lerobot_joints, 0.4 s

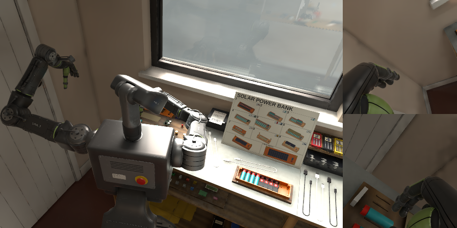R joints 71 2 -72 66 79 -54 -18, 529 161 63, 3 13 -99, 28 95 13, 22, tips 15 29 124, 23 65 126, 6 65 125, -10 40 66, -21 39 60. L joints 111 83 -67 102 89 -97 19, 401 447 337, 0 0 -100, -100 0 0, 96, tips 15 12 123, 21 -106 124, 4 -106 125, -13 -107 122, -28 -104 102. Torso joints 331. Base. Camera -607 -231 1006, 78 12 -62, 17 -98 3
{"right_j1.pos": 71.5, "right_j2.pos": 2.2, "right_j3.pos": -71.9, "right_j4.pos": 65.9, "right_j5.pos": 79.1, "right_j6.pos": -54.4, "right_j7.pos": -17.9, "right_grip.pos": 22, "right_thumb_x.pos": 14.7, "right_thumb_y.pos": 28.6, "right_thumb_z.pos": 124.4, "right_index_x.pos": 23.5, "right_index_y.pos": 65.3, "right_index_z.pos": 125.6, "right_middle_x.pos": 6.4, "right_middle_y.pos": 65.0, "right_middle_z.pos": 125.4, "right_ring_x.pos": -9.7, "right_ring_y.pos": 40.3, "right_ring_z.pos": 66.0, "right_little_x.pos": -21.4, "right_little_y.pos": 39.2, "right_little_z.pos": 59.5, "left_j1.pos": 110.7, "left_j2.pos": 82.9, "left_j3.pos": -67.2, "left_j4.pos": 101.9, "left_j5.pos": 89.3, "left_j6.pos": -97.0, "left_j7.pos": 18.5, "left_grip.pos": 100, "left_thumb_x.pos": 15.1, "left_thumb_y.pos": 12.0, "left_thumb_z.pos": 123.1, "left_index_x.pos": 21.1, "left_index_y.pos": -105.6, "left_index_z.pos": 124.2, "left_middle_x.pos": 4.0, "left_middle_y.pos": -106.2, "left_middle_z.pos": 125.3, "left_ring_x.pos": -12.5, "left_ring_y.pos": -106.9, "left_ring_z.pos": 121.5, "left_little_x.pos": -28.1, "left_little_y.pos": -104.4, "left_little_z.pos": 102.2, "t1.pos": 331.0, "forward.pos": 0.0, "left.pos": 0.0, "turn_left.pos": 0.0}

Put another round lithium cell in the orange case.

{"right_j1.pos": 71.2, "right_j2.pos": 2.2, "right_j3.pos": -72.0, "right_j4.pos": 65.8, "right_j5.pos": 78.7, "right_j6.pos": -53.8, "right_j7.pos": -18.0, "right_grip.pos": 23, "right_thumb_x.pos": 14.8, "right_thumb_y.pos": 28.7, "right_thumb_z.pos": 124.5, "right_index_x.pos": 23.5, "right_index_y.pos": 65.1, "right_index_z.pos": 125.6, "right_middle_x.pos": 6.5, "right_middle_y.pos": 65.6, "right_middle_z.pos": 125.3, "right_ring_x.pos": -9.8, "right_ring_y.pos": 40.4, "right_ring_z.pos": 65.8, "right_little_x.pos": -21.1, "right_little_y.pos": 39.3, "right_little_z.pos": 58.9, "left_j1.pos": 110.7, "left_j2.pos": 82.9, "left_j3.pos": -67.2, "left_j4.pos": 101.8, "left_j5.pos": 89.4, "left_j6.pos": -96.9, "left_j7.pos": 18.4, "left_grip.pos": 100, "left_thumb_x.pos": 15.1, "left_thumb_y.pos": 12.0, "left_thumb_z.pos": 123.1, "left_index_x.pos": 21.1, "left_index_y.pos": -105.6, "left_index_z.pos": 124.2, "left_middle_x.pos": 4.0, "left_middle_y.pos": -106.2, "left_middle_z.pos": 125.3, "left_ring_x.pos": -12.5, "left_ring_y.pos": -106.9, "left_ring_z.pos": 121.5, "left_little_x.pos": -28.1, "left_little_y.pos": -104.4, "left_little_z.pos": 102.2, "t1.pos": 331.0, "forward.pos": 0.0, "left.pos": -0.2, "turn_left.pos": 0.0}
